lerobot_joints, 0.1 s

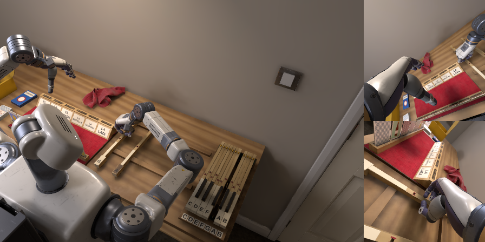R joints 73 5 -77 73 88 -61 -28, 532 152 29, -1 2 -100, 1 100 2, 1, tips 18 34 106, 18 58 108, 7 43 72, -10 40 63, -21 39 57. L joints 110 78 -65 120 92 -100 42, 420 343 330, 0 0 -100, -100 0 0, 96, tips 15 12 123, 21 -106 124, 4 -106 125, -13 -107 122, -28 -104 102. Torso joints 593. Base. Camera -186 -459 1031, 65 29 -70, 46 -89 6
{"right_j1.pos": 73.1, "right_j2.pos": 5.4, "right_j3.pos": -77.3, "right_j4.pos": 73.4, "right_j5.pos": 87.8, "right_j6.pos": -61.2, "right_j7.pos": -28.0, "right_grip.pos": 1, "right_thumb_x.pos": 17.6, "right_thumb_y.pos": 34.2, "right_thumb_z.pos": 105.9, "right_index_x.pos": 18.4, "right_index_y.pos": 57.6, "right_index_z.pos": 107.6, "right_middle_x.pos": 6.7, "right_middle_y.pos": 43.4, "right_middle_z.pos": 71.6, "right_ring_x.pos": -9.8, "right_ring_y.pos": 40.0, "right_ring_z.pos": 63.5, "right_little_x.pos": -21.4, "right_little_y.pos": 39.1, "right_little_z.pos": 57.3, "left_j1.pos": 110.4, "left_j2.pos": 77.9, "left_j3.pos": -64.5, "left_j4.pos": 120.4, "left_j5.pos": 91.8, "left_j6.pos": -99.8, "left_j7.pos": 42.0, "left_grip.pos": 100, "left_thumb_x.pos": 15.1, "left_thumb_y.pos": 12.0, "left_thumb_z.pos": 123.1, "left_index_x.pos": 21.1, "left_index_y.pos": -105.7, "left_index_z.pos": 124.2, "left_middle_x.pos": 4.0, "left_middle_y.pos": -106.2, "left_middle_z.pos": 125.3, "left_ring_x.pos": -12.5, "left_ring_y.pos": -106.9, "left_ring_z.pos": 121.6, "left_little_x.pos": -28.1, "left_little_y.pos": -104.4, "left_little_z.pos": 102.2, "t1.pos": 593.0, "forward.pos": 0.0, "left.pos": 0.0, "turn_left.pos": 0.0}

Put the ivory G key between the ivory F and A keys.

{"right_j1.pos": 73.8, "right_j2.pos": 5.4, "right_j3.pos": -76.9, "right_j4.pos": 73.8, "right_j5.pos": 88.1, "right_j6.pos": -61.8, "right_j7.pos": -27.5, "right_grip.pos": 0, "right_thumb_x.pos": 17.6, "right_thumb_y.pos": 35.9, "right_thumb_z.pos": 104.7, "right_index_x.pos": 18.2, "right_index_y.pos": 55.3, "right_index_z.pos": 106.6, "right_middle_x.pos": 6.7, "right_middle_y.pos": 43.4, "right_middle_z.pos": 68.6, "right_ring_x.pos": -9.8, "right_ring_y.pos": 40.4, "right_ring_z.pos": 61.4, "right_little_x.pos": -21.4, "right_little_y.pos": 40.1, "right_little_z.pos": 55.3, "left_j1.pos": 110.4, "left_j2.pos": 77.9, "left_j3.pos": -64.5, "left_j4.pos": 120.5, "left_j5.pos": 91.8, "left_j6.pos": -99.8, "left_j7.pos": 42.0, "left_grip.pos": 100, "left_thumb_x.pos": 15.1, "left_thumb_y.pos": 12.0, "left_thumb_z.pos": 123.1, "left_index_x.pos": 21.1, "left_index_y.pos": -105.7, "left_index_z.pos": 124.2, "left_middle_x.pos": 4.0, "left_middle_y.pos": -106.2, "left_middle_z.pos": 125.3, "left_ring_x.pos": -12.5, "left_ring_y.pos": -106.9, "left_ring_z.pos": 121.6, "left_little_x.pos": -28.1, "left_little_y.pos": -104.4, "left_little_z.pos": 102.2, "t1.pos": 593.1, "forward.pos": 0.0, "left.pos": 0.2, "turn_left.pos": 0.0}
